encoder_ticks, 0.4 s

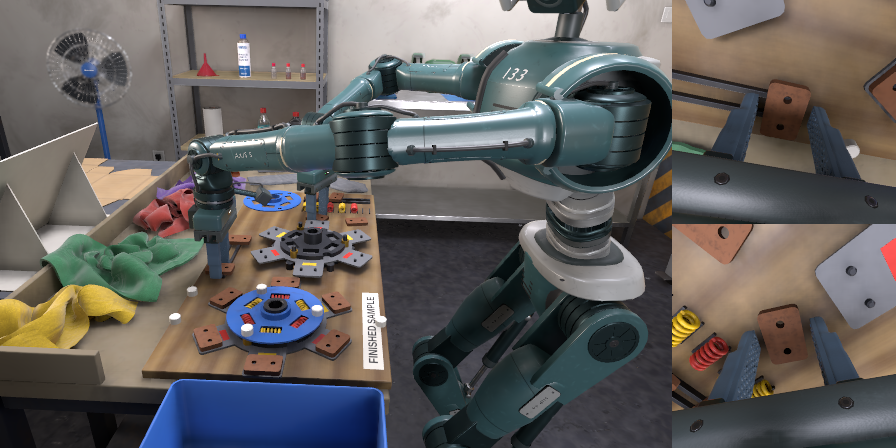R joints 89 40 -107 100 -94 73 -95, 457 -171 28, 0 0 -100, 41 91 0, 44. L joints 86 8 -104 43 98 -77 36, 613 104 34, 1 0 -100, -2 100 0, 44. Torso joints 378. Base. Camera 366 847 455, 4 -91 -40, -100 -5 2
3065,2499,832,3189,981,2880,971,44,3028,2140,859,2539,3162,1176,2454,44,378,0,0,2048

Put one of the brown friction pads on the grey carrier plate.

3065,2499,832,3189,982,2880,971,20,3028,2140,860,2538,3162,1176,2454,20,378,0,0,2048
